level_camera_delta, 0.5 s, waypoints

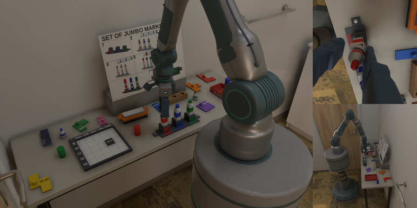R 16 676 935, -1 100 0, -10 0 99, 36. Base. Camera 784, -1 57 82, 100 2 0

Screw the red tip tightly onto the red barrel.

R492500500500441499500 B500500500
